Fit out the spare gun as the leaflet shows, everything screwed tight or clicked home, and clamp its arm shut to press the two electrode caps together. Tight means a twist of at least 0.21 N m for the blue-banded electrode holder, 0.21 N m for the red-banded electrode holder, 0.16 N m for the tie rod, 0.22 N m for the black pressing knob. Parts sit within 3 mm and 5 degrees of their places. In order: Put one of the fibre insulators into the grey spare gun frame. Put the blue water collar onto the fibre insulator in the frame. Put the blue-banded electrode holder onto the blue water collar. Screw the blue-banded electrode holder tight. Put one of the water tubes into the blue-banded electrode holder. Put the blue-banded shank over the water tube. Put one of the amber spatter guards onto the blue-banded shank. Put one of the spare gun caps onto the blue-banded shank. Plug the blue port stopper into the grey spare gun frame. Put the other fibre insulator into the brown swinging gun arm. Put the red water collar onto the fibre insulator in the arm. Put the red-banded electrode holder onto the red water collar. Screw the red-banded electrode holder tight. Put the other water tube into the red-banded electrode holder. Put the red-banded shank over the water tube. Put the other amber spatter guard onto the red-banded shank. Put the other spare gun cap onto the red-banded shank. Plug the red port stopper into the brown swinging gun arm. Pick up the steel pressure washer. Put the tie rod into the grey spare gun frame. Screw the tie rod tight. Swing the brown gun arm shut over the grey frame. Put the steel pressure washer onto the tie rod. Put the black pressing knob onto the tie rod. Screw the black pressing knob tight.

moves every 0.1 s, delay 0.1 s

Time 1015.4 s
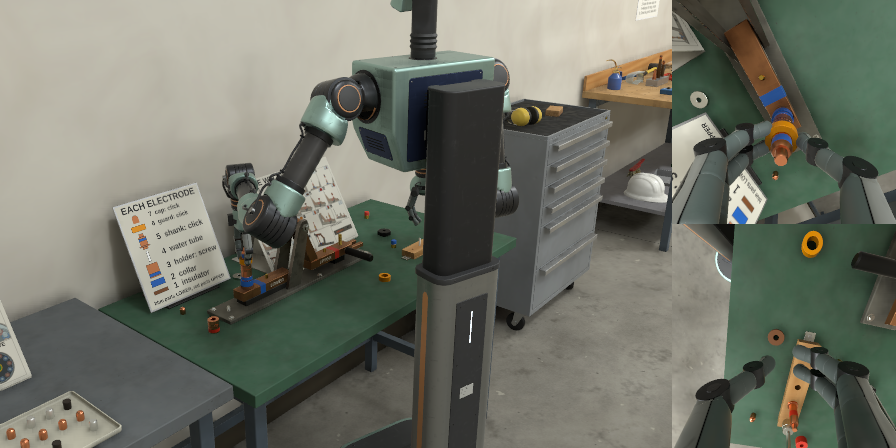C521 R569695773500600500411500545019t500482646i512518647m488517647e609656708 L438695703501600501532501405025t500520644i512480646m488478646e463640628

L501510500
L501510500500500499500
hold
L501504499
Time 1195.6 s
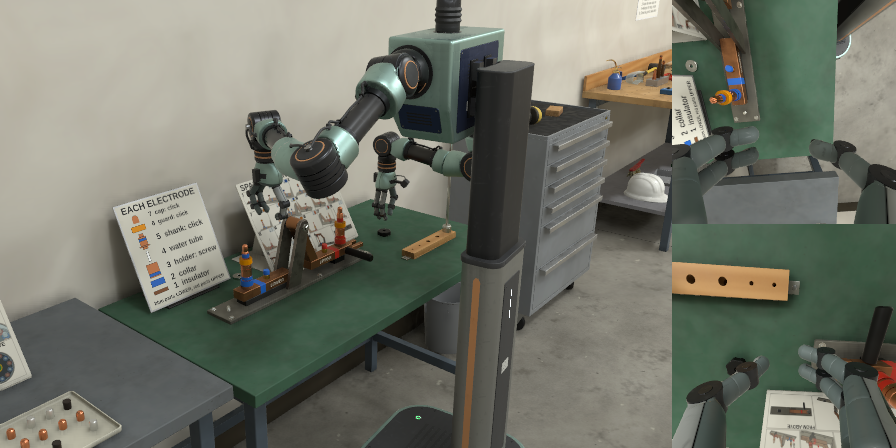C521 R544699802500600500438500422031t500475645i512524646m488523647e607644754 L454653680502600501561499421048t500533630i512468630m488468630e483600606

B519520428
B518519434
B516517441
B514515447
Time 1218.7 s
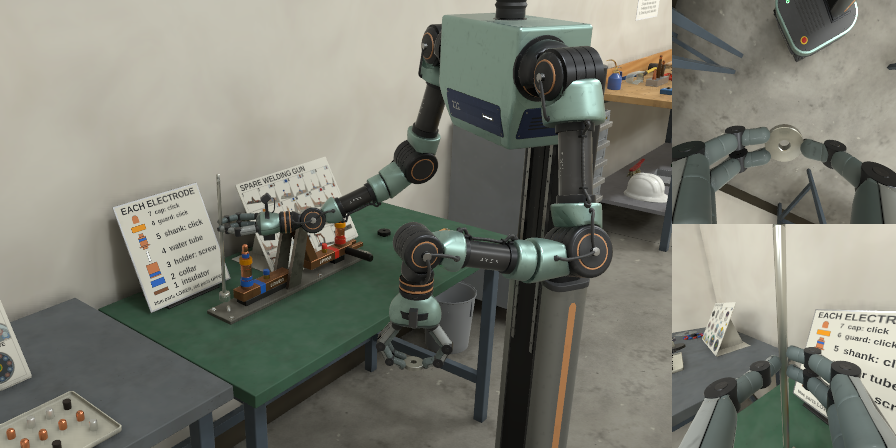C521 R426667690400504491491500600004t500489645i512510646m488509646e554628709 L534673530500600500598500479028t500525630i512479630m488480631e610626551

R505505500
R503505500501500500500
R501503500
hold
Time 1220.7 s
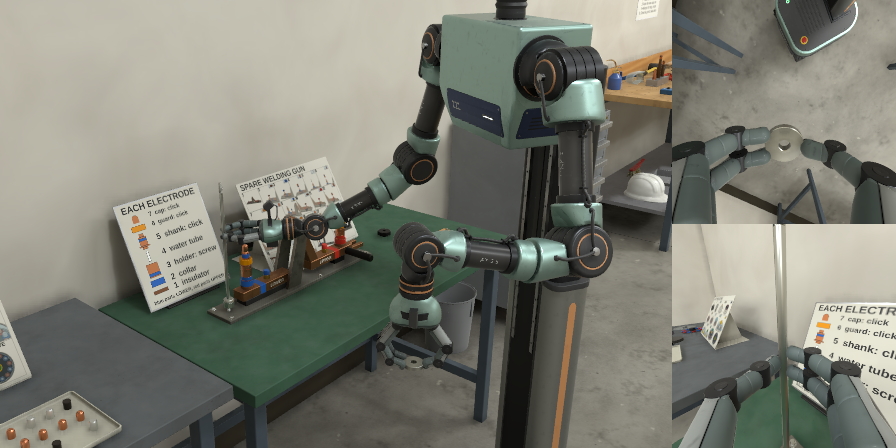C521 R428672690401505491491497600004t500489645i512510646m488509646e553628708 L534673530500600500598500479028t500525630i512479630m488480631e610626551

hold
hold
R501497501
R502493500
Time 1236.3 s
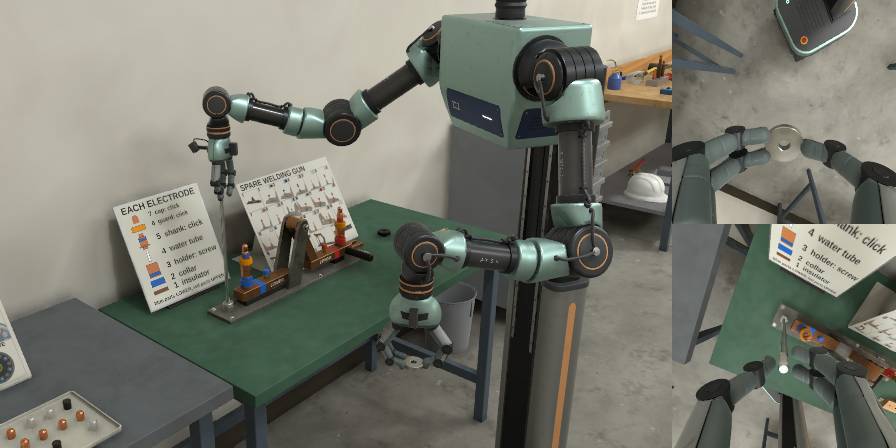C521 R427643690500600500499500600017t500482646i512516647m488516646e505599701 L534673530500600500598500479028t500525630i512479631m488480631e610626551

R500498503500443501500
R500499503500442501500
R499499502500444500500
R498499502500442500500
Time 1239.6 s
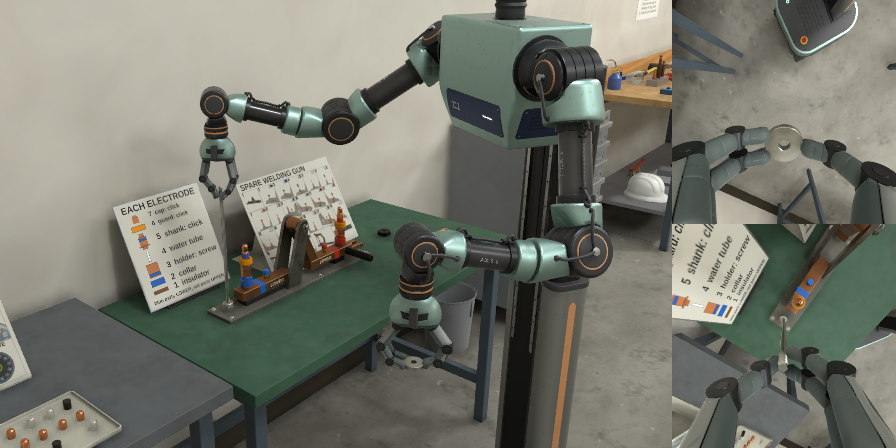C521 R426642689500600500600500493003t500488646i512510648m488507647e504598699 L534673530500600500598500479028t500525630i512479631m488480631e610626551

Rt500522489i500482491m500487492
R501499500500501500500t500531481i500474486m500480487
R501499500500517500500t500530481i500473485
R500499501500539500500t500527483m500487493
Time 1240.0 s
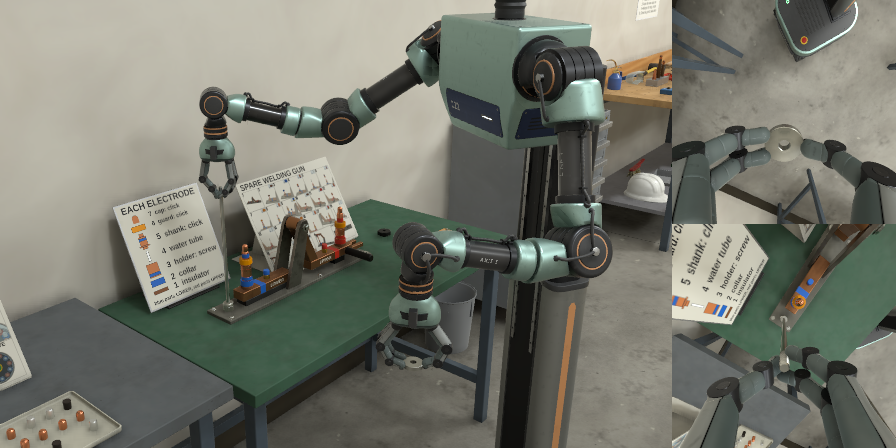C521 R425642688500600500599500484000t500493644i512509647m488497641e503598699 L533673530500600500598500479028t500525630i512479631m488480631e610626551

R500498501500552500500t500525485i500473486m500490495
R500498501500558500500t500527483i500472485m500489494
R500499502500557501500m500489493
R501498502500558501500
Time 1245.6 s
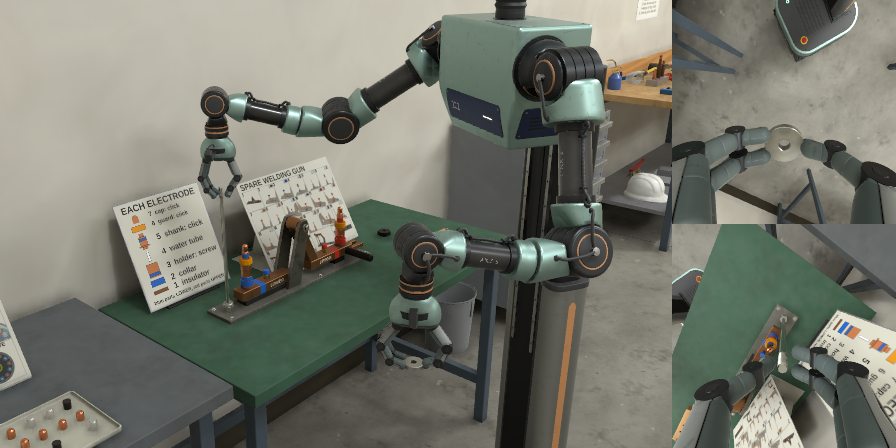C521 R425643692500600500400500491017t500482645i512517646m488516646e503598701 L534673530500600500598500479028t500525630i512479631m488480631e610626551

R499499499500442500500
R499499498500442500500
R499499498500442500500
R500499498500443500500
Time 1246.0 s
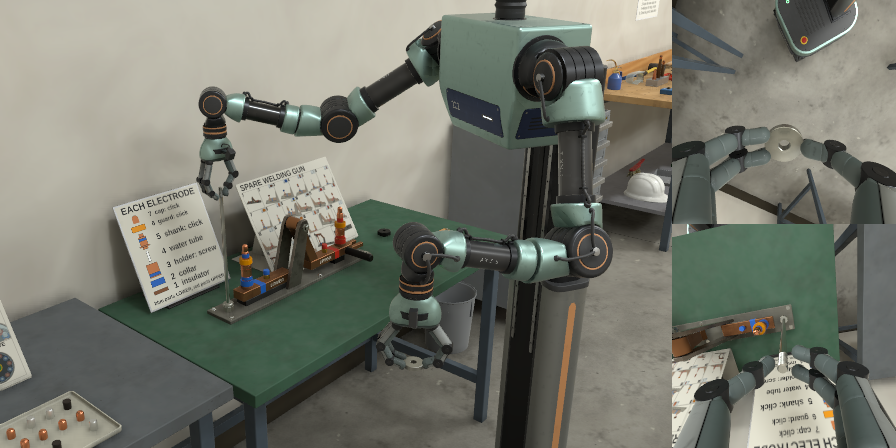C521 R424643691500600500439500420017t500482645i512517646m488516646e503597700 L534673530500600500598500479028t500525630i512479631m488480631e610626551

R501499497500442500500
R501499497500443500500
R502499497500442500500
R502498498500442500500
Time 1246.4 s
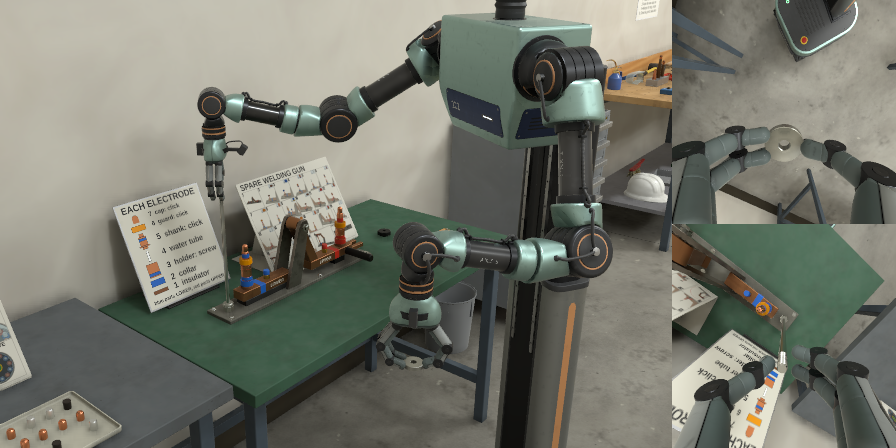C521 R424643690500600500518500402017t500482645i512517646m488516646e502597699 L534673530500600500598500479028t500525630i512479631m488480631e610626551

R503499498500442500500
R504499498500443500500
R504499498500443500500
R504499499500442500500
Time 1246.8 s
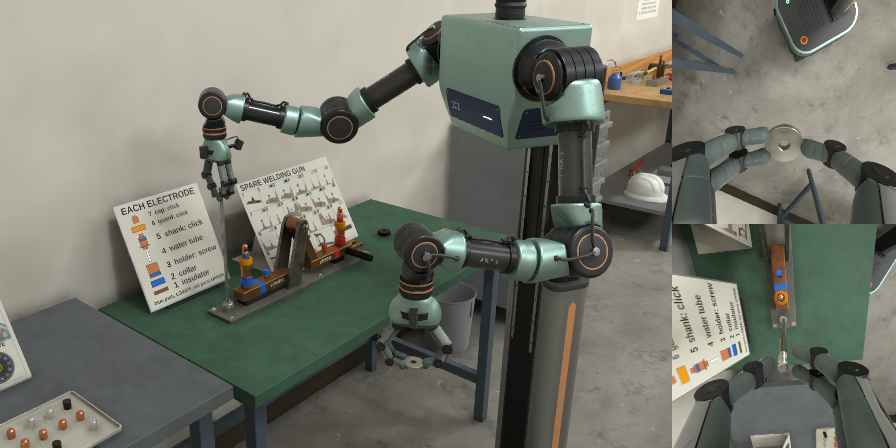C521 R425643689500600500585500448017t500482645i512517646m488516646e503597698 L534673530500600500598500479028t500525630i512479631m488480631e610626551

R504499500500449500500
R503499501500471500500
R502498501
hold
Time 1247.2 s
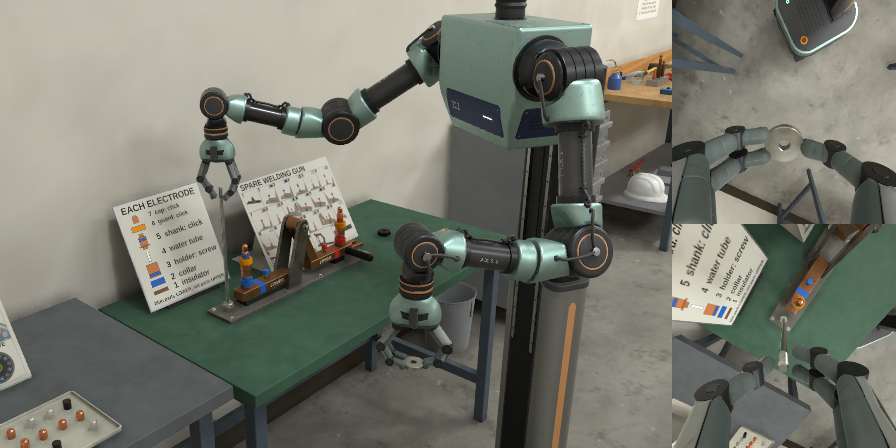C521 R425643689500600500600500493017t500482645i512517646m488516646e504598699 L534673530500600500598500479028t500525630i512479631m488480631e610626551

hold
Rt500504500i500496500m500496500
hold
Rt500504500i500496500
Rt500504500i500495500m500496500
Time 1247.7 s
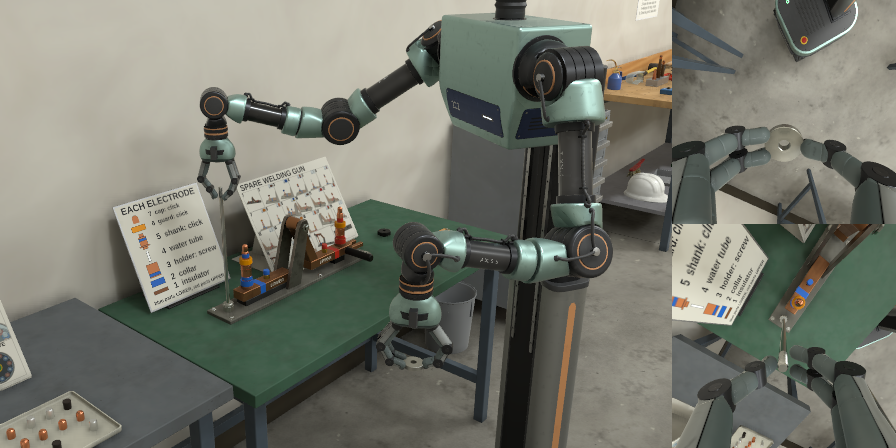C521 R425643689500600500600500492010t500485645i512513646m488512646e504598699 L534673530500600500598500479028t500525630i512479631m488480631e610626551

Rt500504500m500496500
Rt500504500i500495500
Rt500504500i500495500m500496500
Rt500499500i500499500m500496500
hold
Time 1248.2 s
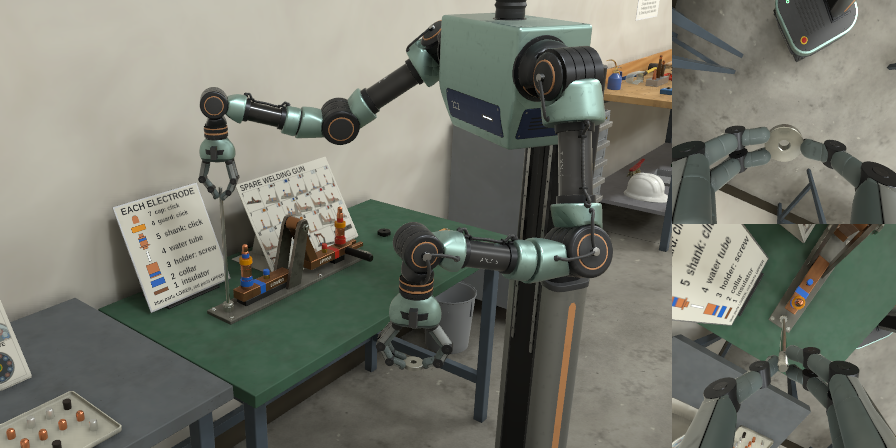C521 R425643689500600500600500492003t500489646i512510647m488508646e504598699 L534673530500600500598500479028t500525630i512479631m488480631e610626551

Rt500503499i500497499m500499500
Rt500516493i500487495m500492496
Rt500525488i500480491m500485492
R501499500499507500500t500522488
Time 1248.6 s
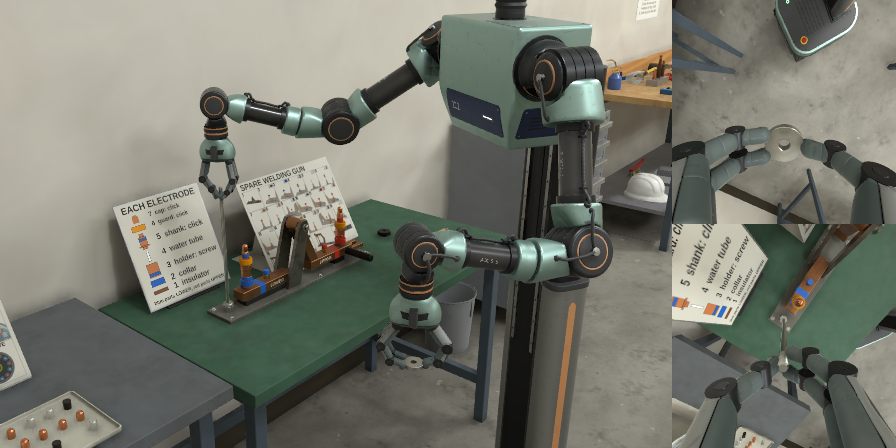C521 R425643689500600500600500492000t500491645i512509647m488501644e503598699 L534673530500600500598500479028t500525630i512479631m488480631e610626551

R501499500499527500500t500521488i500479489
R500499501500547500500t500523486i500476488m500490494
R500499501500556500500t500525484i500474486m500488493
R500499501500558500500t500527482i500473485m500487492
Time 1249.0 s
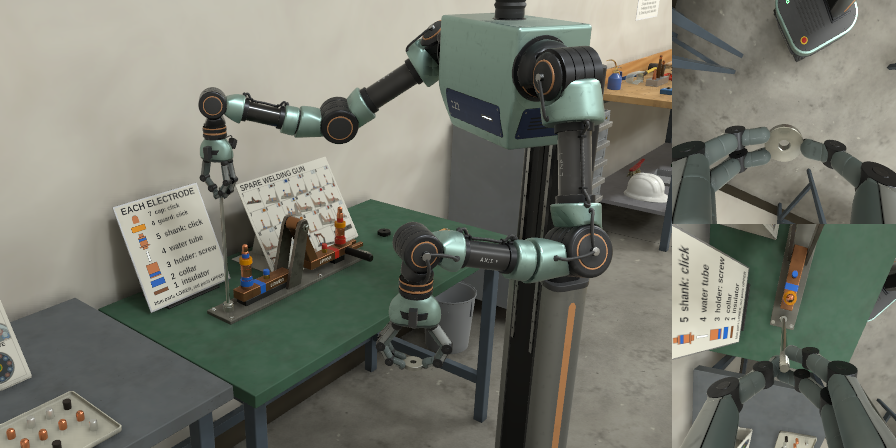C521 R424643689500600500580500440000t500492644i512509647m488498642e503597699 L533673530500600500598500479028t500525630i512479631m488480631e610626551

R500499502500557500500
R501499502500558500500t500527483
R501498502500557501500
R502499502500557501500
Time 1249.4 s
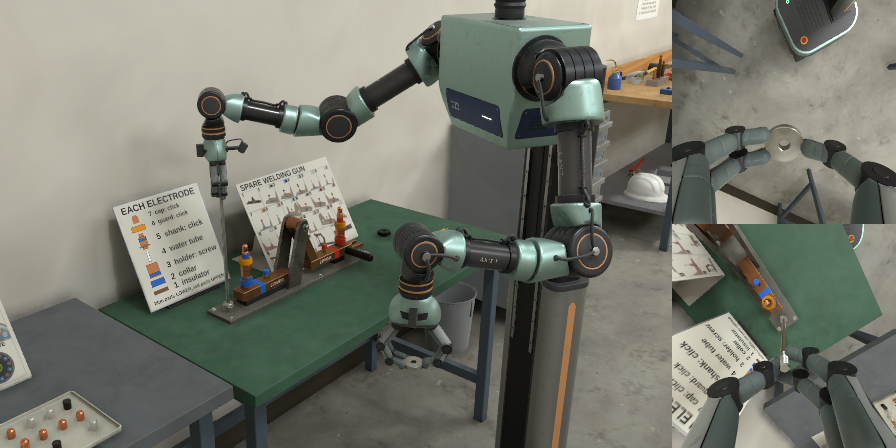C521 R424643690500600500509500400000t500493644i512509647m488497642e502597699 L533673530500600500598500479028t500525630i512479631m488480631e610626551

R502499502500558500500
R502499502500557500500
R503499501500557500500
R503498501500558500500
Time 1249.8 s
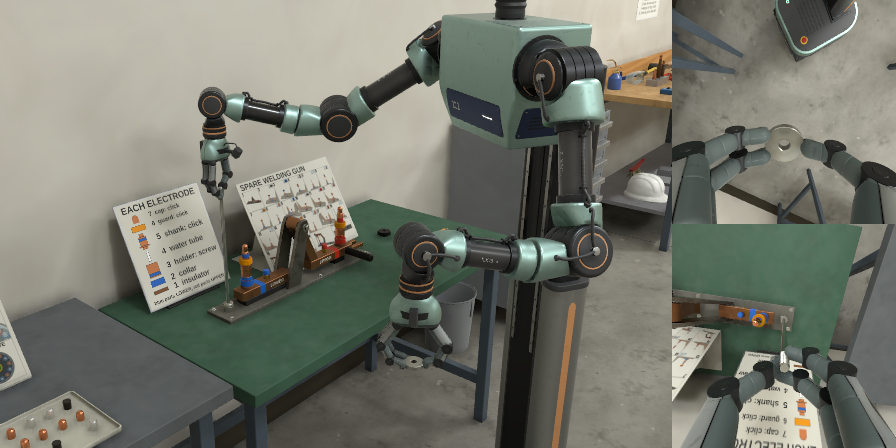C521 R424643691500600500433500426000t500493644i512509647m488497642e503597700 L534673530500600500598500479028t500525630i512479631m488480631e610626551

R503499501500558500500
R503499500500557500500
R504498500500558500500
R503498499500557500500
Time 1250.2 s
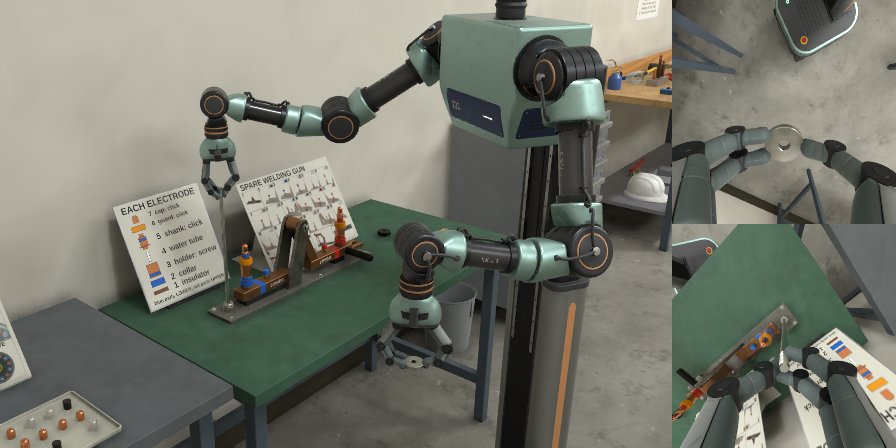C521 R426643692500600499400500500000t500493644i512509647m488497642e504598701 L534673530500600500598500479028t500525630i512479631m488480631e610626551

R503499499500558500500
R503499498501558500500
R503498498501558500500
R502499498500557500500
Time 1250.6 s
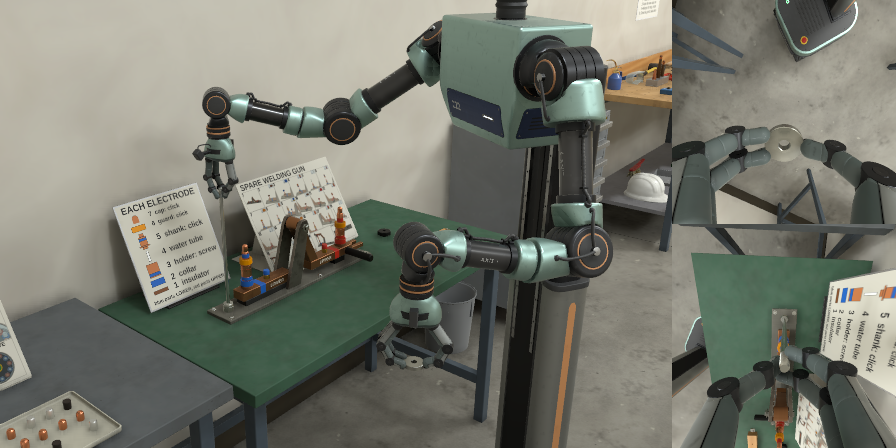C521 R427643691500600500433500575000t500493644i512509647m488497642e504599701 L534673530500600500598500479028t500525630i512479631m488480631e610626551

R502499498500556500500
R501498498500558500500
R501499498500557500500t500526484i500472484
R501499498500557500500
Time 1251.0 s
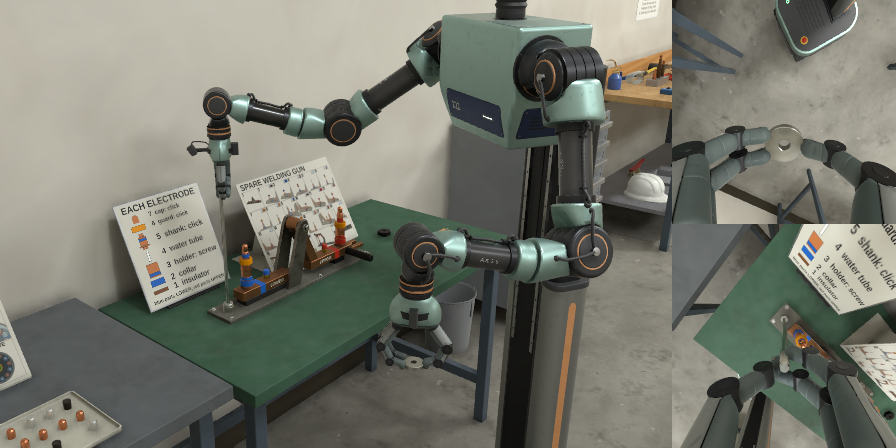C521 R427643690500600500510500599000t500493644i512509647m488497642e505600700 L534673530500600500598500479028t500525630i512479631m488480631e610626551

R500499498500556500500
R500499498500557500500
R500499499500557500500
R500499499500551500500
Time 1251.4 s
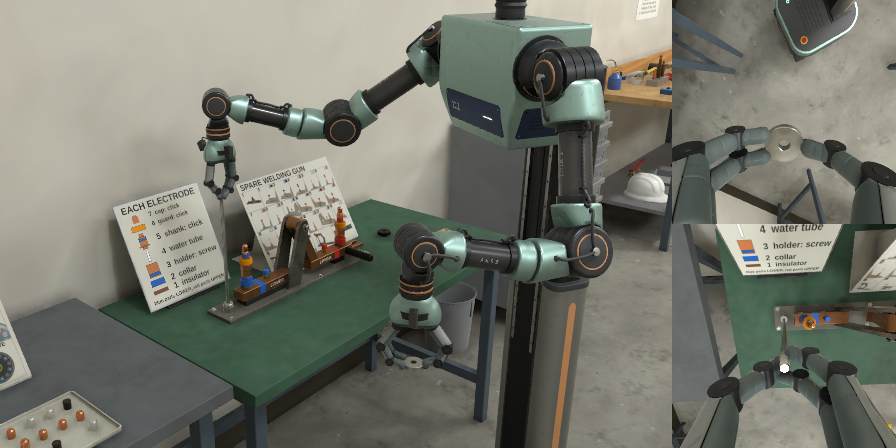C521 R426643689500600500580500560000t500493644i512509647m488497642e504599699 L534673530500600500598500479028t500525630i512479631m488480631e610626551

R500499500500529500500
R501498501499511500500t500523487i500474486m500491495
R502498501t500517491i500478489m500495497
Rt500511495i500483492m500499500
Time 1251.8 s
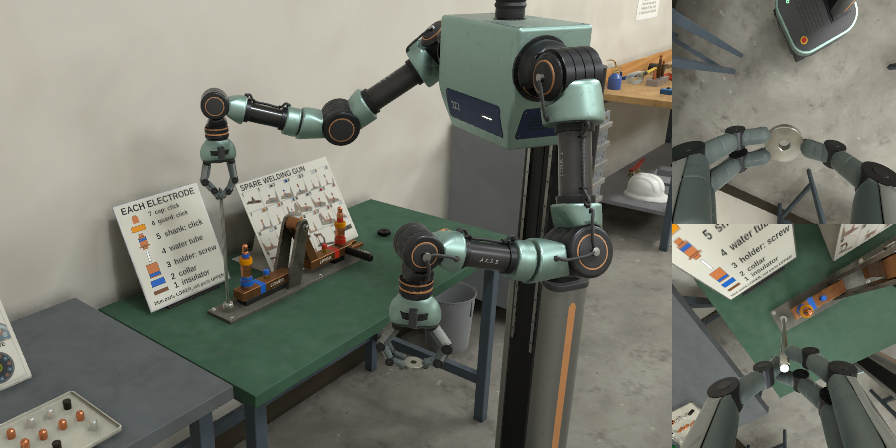C521 R426643689500600500593500537000t500492644i512509647m488497642e504599699 L534673530500600500598500479028t500525630i512479631m488480631e610626551

Rt500507497i500489496m500501500
Rt500502499i500497499m500499500
Rt500500499i500501500m500500499
Rt500499499i500502499m500501499
Rt500498499i500503499m500503499
Rt500495500i500505500m500508501
Rt500490500i500508500m500515503
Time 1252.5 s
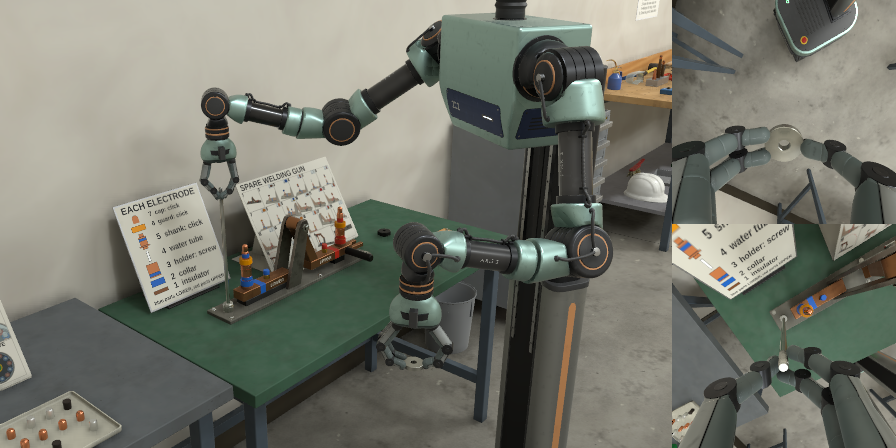C521 R426643689500600500593500537000t500489644i512512647m488500642e504599699 L534673530500600500598500479028t500525630i512479631m488480631e610626551

Rt500489501m500515504
Rt500494501i500504500m500512503
Rt500499501m500507502
R502499500501497501500
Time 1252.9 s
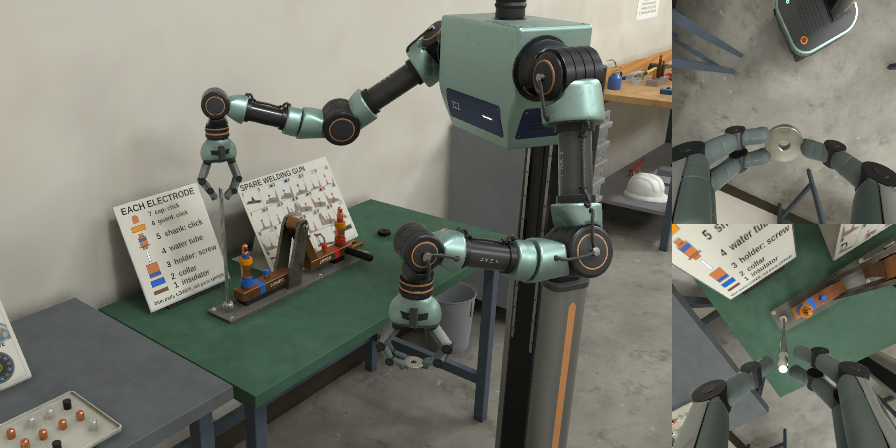C521 R426643689500600500593500537021t500479645i512518647m488515645e504599699 L534673530500600500598500479028t500525630i512479631m488480631e610626551

R502499500504487502500t500501500m500502501
R502499500507476504500
R501498500508469506500
R502499501508466507500m500501500
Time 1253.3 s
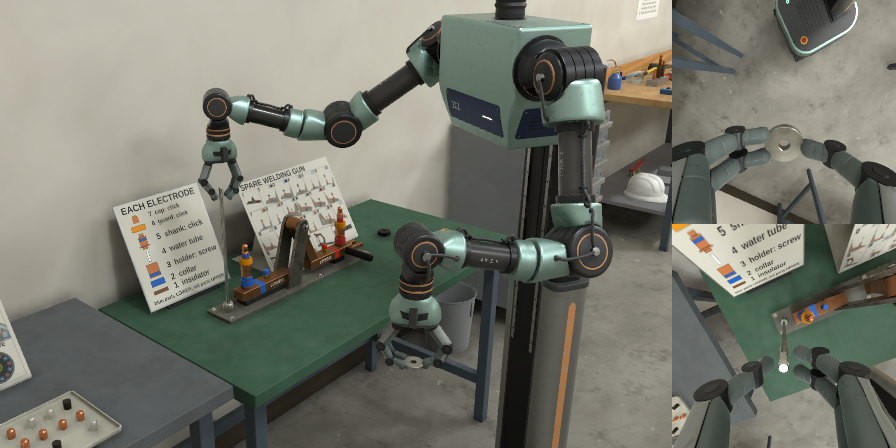C521 R426643689495600506582501558021t500480646i512518647m488518646e507602698 L534673530500600500598500479028t500525630i512479631m488480631e610626551

R503499501508465508500
R503499501507465509500
R502499502505464510500
R501499503503464511500
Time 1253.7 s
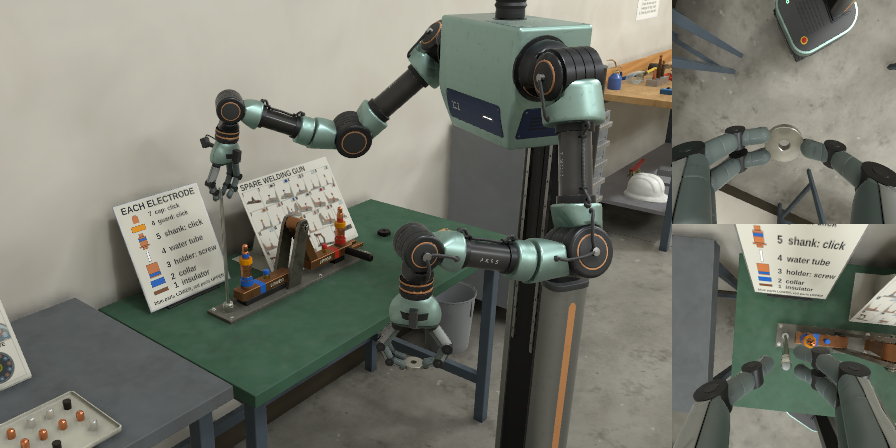C521 R426643689479597510542500591021t500480646i512518647m488518646e514610702 L534673530500600500598500479028t500525630i512479631m488480631e610626551

R502499503502465511500
R502499503501465511500
R502499503499464511500
R501499503498464511500
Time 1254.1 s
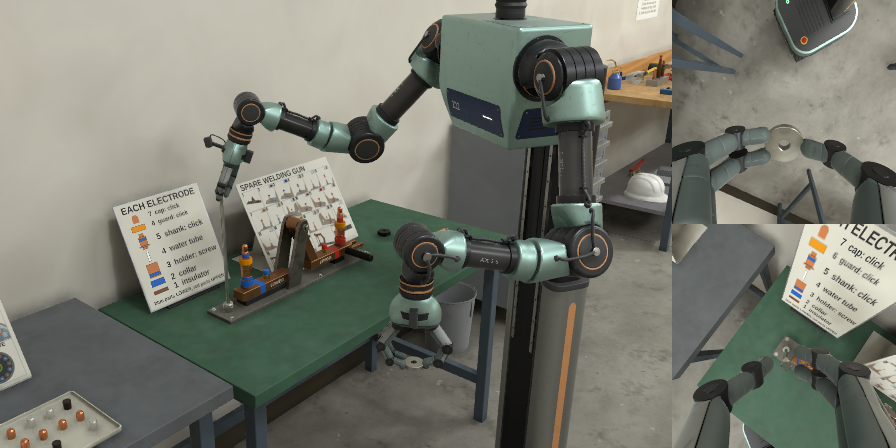C521 R426643690461592497491500600021t500480646i512519647m488519646e523613714 L534673530500600500598500479028t500525630i512479631m488480631e610626551

R501498504496465511500
R501499504495464510500
R501499504493465509500
R500500504492464508500
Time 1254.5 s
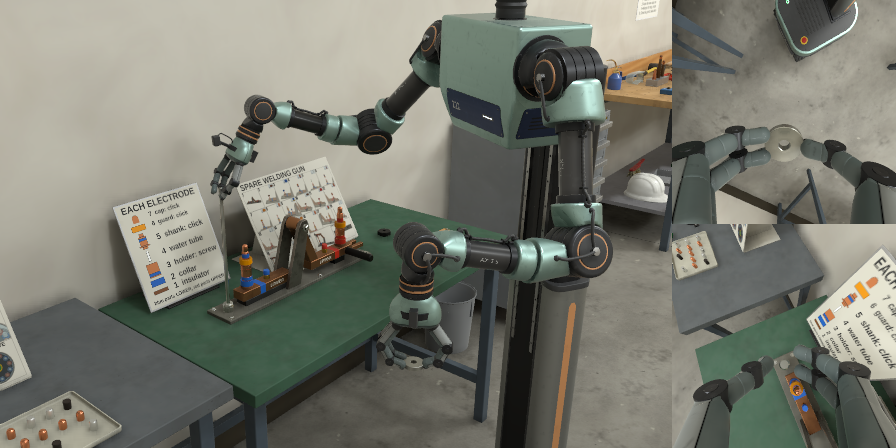C521 R426642690457585470443500582021t500480646i512519647m488519646e527609729 L534673530500600500598500479028t500525630i512479631m488480631e610626551

R499499504491464508500
R498498503491465507500
R499498503491468505500
R499499502491470504500
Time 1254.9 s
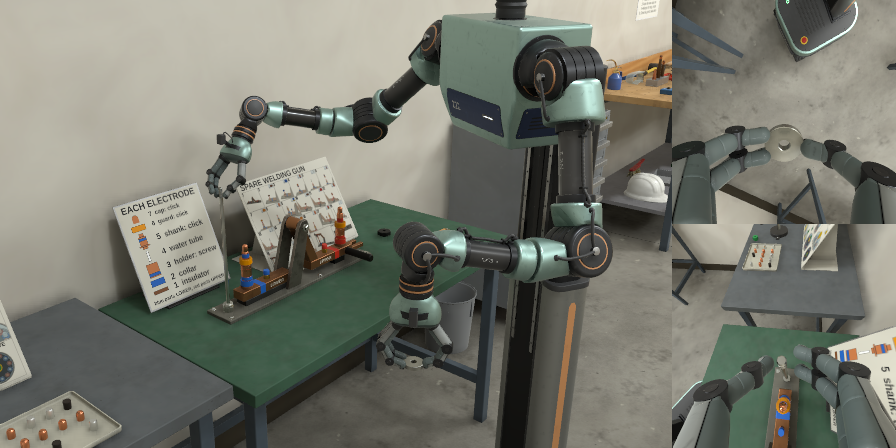C521 R425642691471575441410500544021t500480646i512519647m488519646e520603730 L534673530500600500598500479028t500525630i512479631m488480631e610626551

R500499501492474503500
R500498500494479502500
R501498499496486501500
hold
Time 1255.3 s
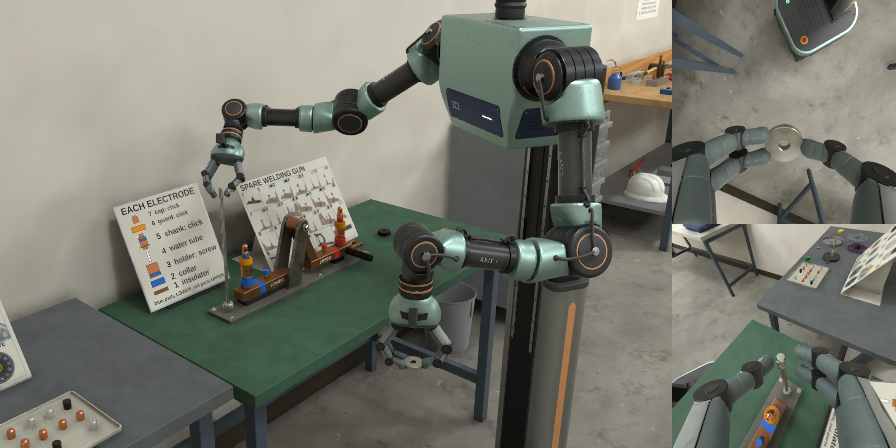C521 R425642692492567426401500511021t500480646i512519647m488519646e508595722 L533673530500600500598500479028t500525630i512479631m488480631e610626551

R503499500
hold
Rt500503500i500497500m500498500
Rt500505500i500495500m500495500
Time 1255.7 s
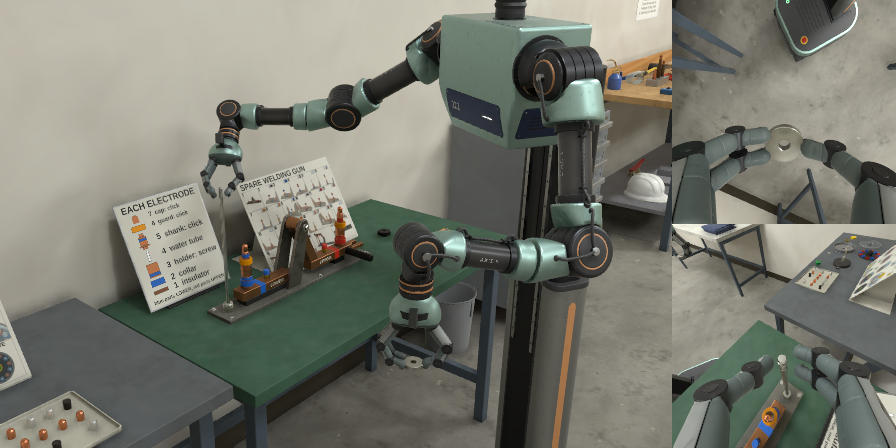C521 R425642691494567426400500508021t500480646i512518647m488519646e507594722 L534673530500600500598500479028t500525630i512479631m488480631e610626551

Rt500505500i500495500
Rt500505500i500494500m500495500
Rt500505500i500494500m500495500
Rt500501500i500494500m500495500
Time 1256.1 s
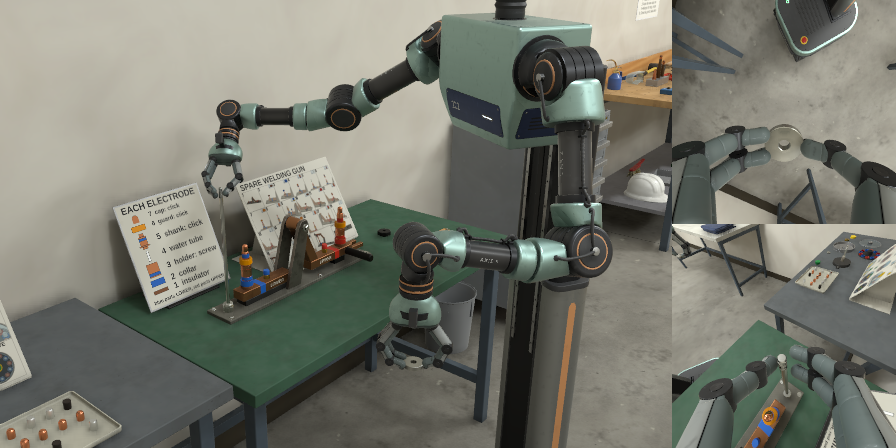C521 R425642691494567426400500508011t500486646i512513647m488514647e507594722 L533673530500600500598500479028t500525630i512479631m488480631e610626551

Rt500499500i500494500m500495500
Ri500494500m500495500
Rm500495500
Rt500504498i500497498m500498499
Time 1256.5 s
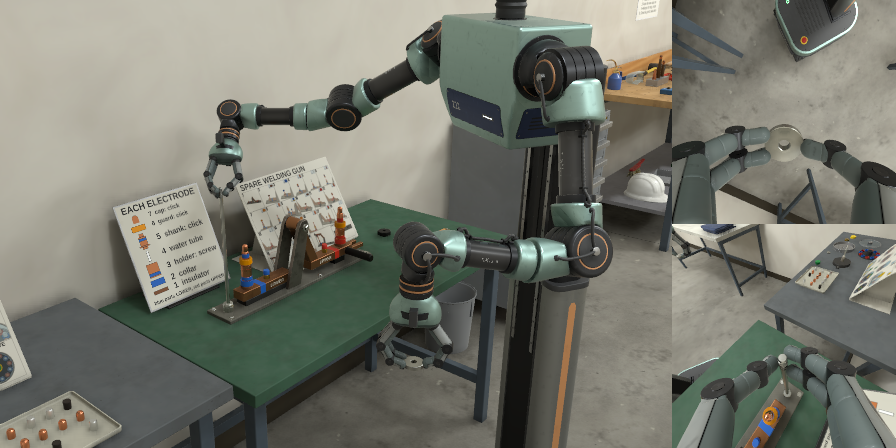C521 R425642691494567426400500508005t500485646i512507647m488508647e507594722 L534673530500600500598500479028t500525630i512479631m488480631e610626551

Rt500516493i500489494m500490495
Rt500527485i500481489m500482490
Rt500531481i500477486m500478487
R502499501500508500500t500529483
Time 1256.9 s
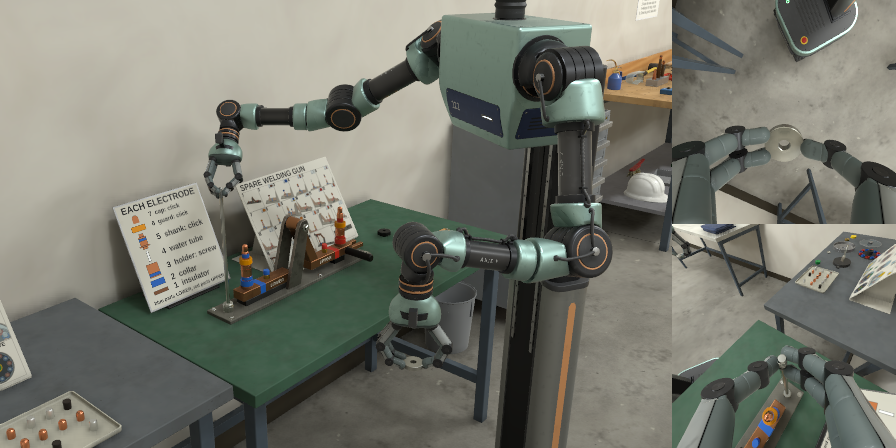C521 R425642691494567426400500508000t500488645i512505646m488506645e507595722 L534673530500600500598500479028t500525630i512479631m488480631e610626551

R503499501500517500500
R504498501500522500500i500479488
R504499501499523500500
R504499500499525500500
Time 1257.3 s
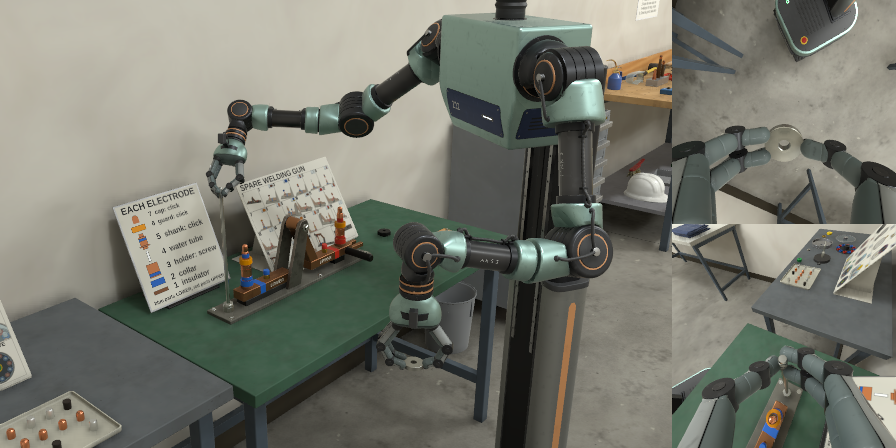C521 R426642691477568430405500531000t500489644i512504646m488506645e521603731 L534673530500600500598500479028t500525630i512479631m488480631e610626551

R504499500499526500500
R504499499499525500500
R504499499499525500500
R504499499499524500500
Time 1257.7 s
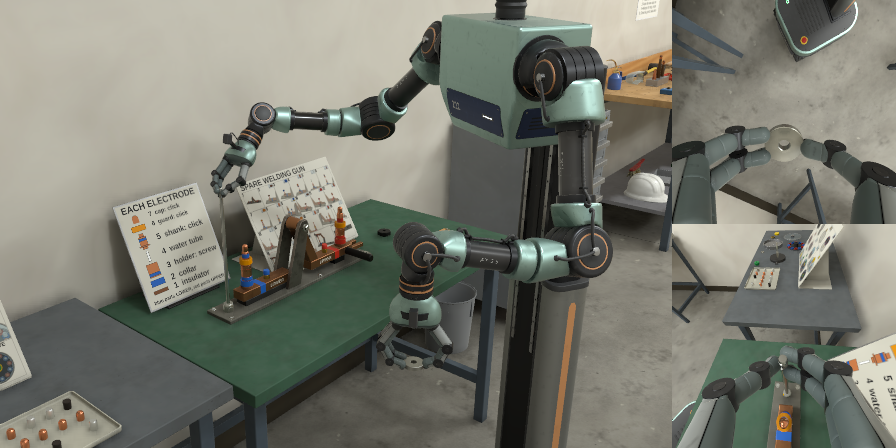C521 R426642691453567443423500563000t500489644i512504646m488506645e533606739 L534673530500600500598500479028t500525630i512479631m488480631e610626551

R504499499499524500500
R504499498500525500500
R504499498500525500500
R503499498499525500500i500478487m500478488
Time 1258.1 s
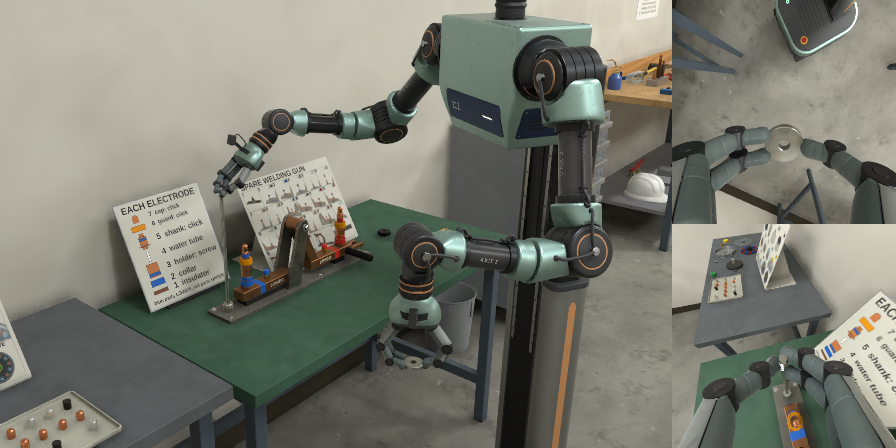C521 R426642691436567463449499586000t500489644i512504646m488507645e540611738 L533673530500600500598500479028t500525630i512479631m488480631e610626551

R503499498499525500500
R503499498499525500500
R503498498499526500500
R503498498500525500500
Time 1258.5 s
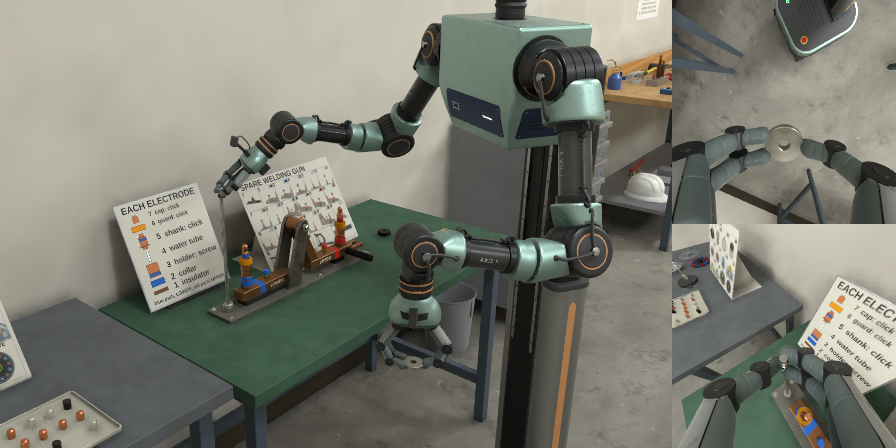C521 R427642690427567487483500599000t500490644i512504646m488507646e542619726 L533673530500600500598500479028t500525630i512479631m488480631e610626551

R502499497500525501500t500526484m500476487
R502499498500526501500
R502499498499525500500
R501499498500525500500i500477485
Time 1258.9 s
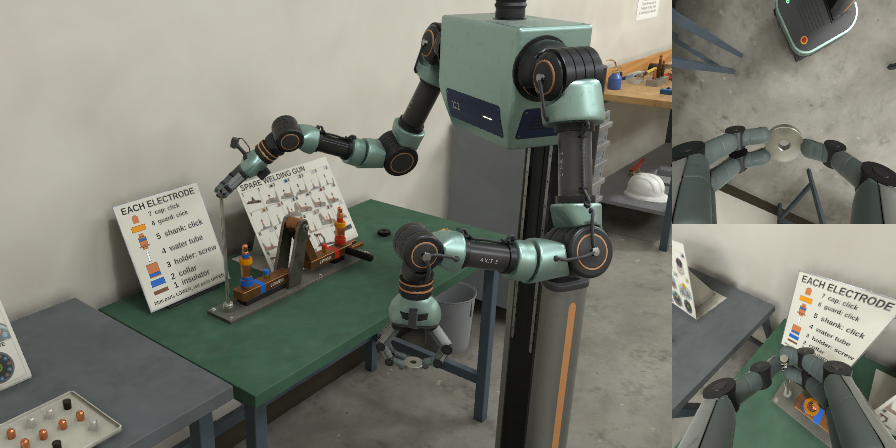C521 R427642690427567514519500598000t500491643i512505647m488508646e541625707 L534673530500600500598500479028t500525630i512479631m488480631e610626551

R502499498500526500500
R502499498500526500500
R501499498500525500500
R502499498500525501500t500524486m500474485
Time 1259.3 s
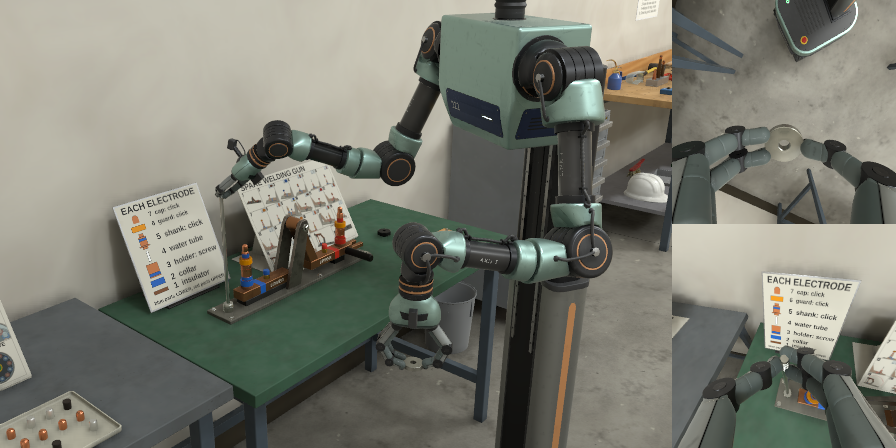C521 R426642689437567539552500585000t500491643i512504646m488508646e535624690 L533673530500600500598500479028t500525630i512479631m488480631e610626551

R502499498500525501500
R502499499500520501500
hold
hold
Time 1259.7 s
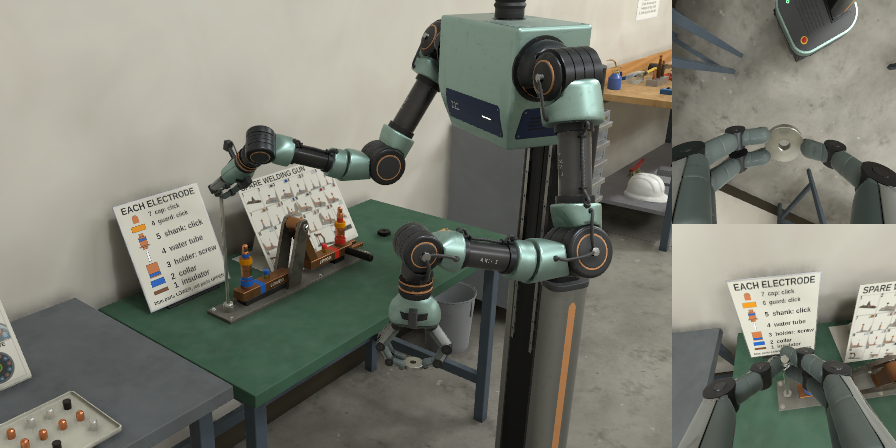C521 R426642689451567556575500566000t500491643i512504646m488509646e529620681 L533673530500600500598500479028t500525630i512479631m488480631e610626551

hold
Rt500517491i500484490m500480490
R504499500500501500500t500505498i500495498m500494498
Rt500499500i500501500m500501500
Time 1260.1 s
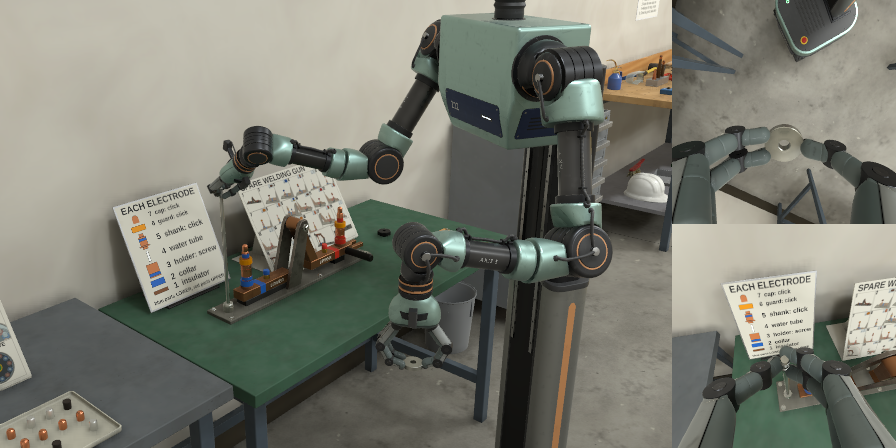C521 R426642689451567556575500566000t500491643i512504646m488509646e529620681 L533673530500600500598500479028t500525630i512479631m488480631e610626551

Rt500498500i500503500m500502500 Lm500513493
Rt500498500i500503499m500503500
Rt500497500i500504499m500505500
Rt500485501i500519499m500514501
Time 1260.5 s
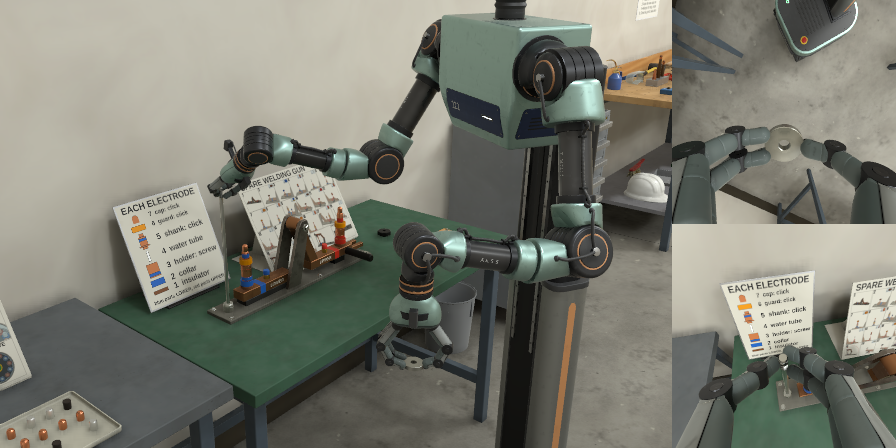C521 R427642689452567557576500565006t500486644i512508647m488511646e529620681 L534673530500600500598500479028t500525630i512479631m488480631e610626551

Rt500476500i500525498m500518500
Rt500481501i500521499
Rt500493501i500511500
Rt500502501i500503501m500504500
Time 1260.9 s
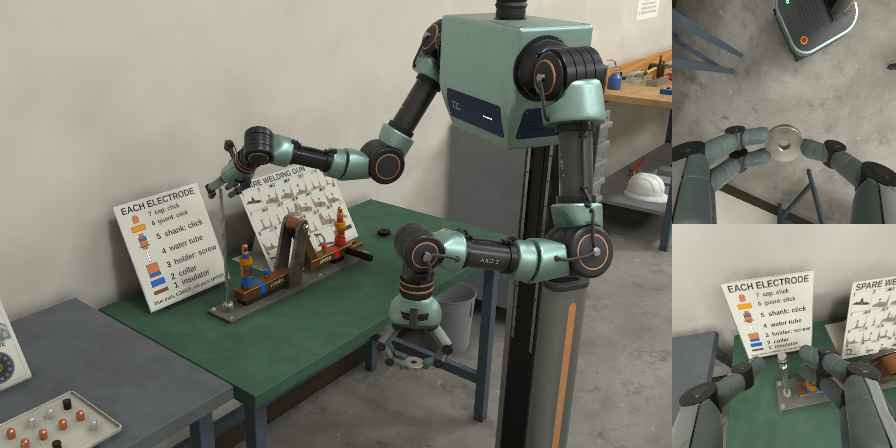C521 R427642689452567557576500565045t500466645i512529646m488527646e529620681 L534673530500600500598500479028t500525630i512479631m488480631e610626551

Ri500500501
Rt500502500
Ri500499500
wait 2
R501499500
hold
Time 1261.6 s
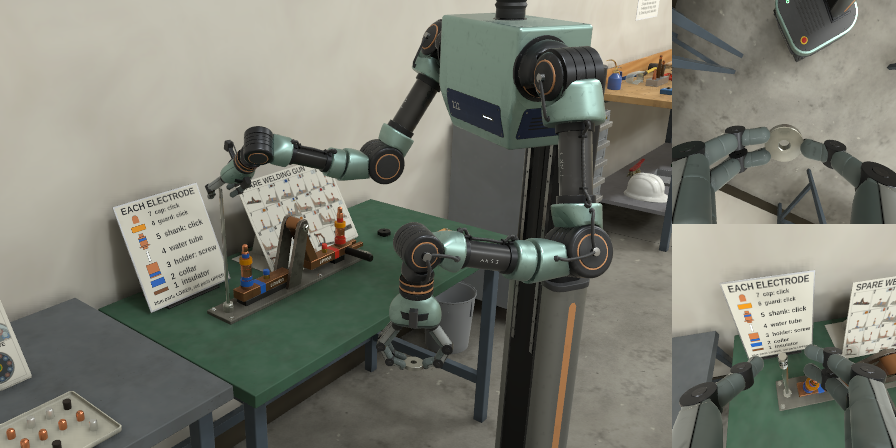C521 R427642689452567557576500565044t500469646i512530647m488529646e529620681 L534673530500600500598500479028t500525630i512479631m488480631e610626551

R503497499500499500500
R512491494501498498500
R522489491504495495500
R529498496508490489500
R532510505513486484500
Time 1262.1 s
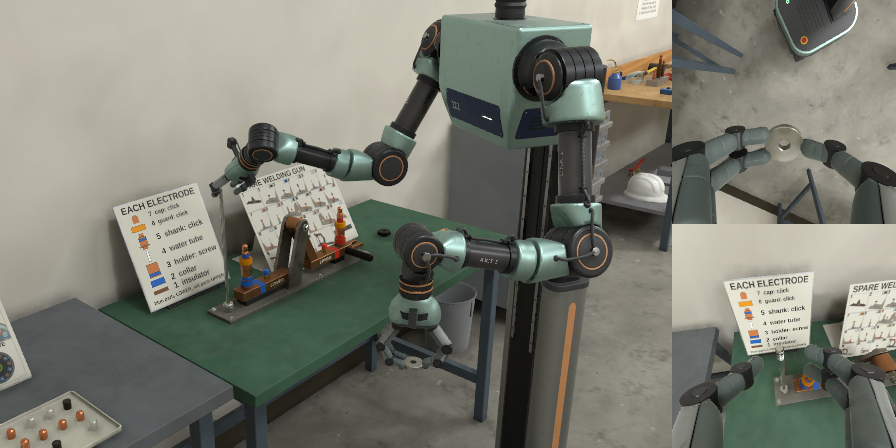C521 R432639686452567556572494569044t500469646i512530647m488529646e534622679 L533673530500600500598500479028t500525630i512479631m488480631e610626551

R533517511515484481500
R532519513516484481500
R530518514515484482500
R529518513514483482500
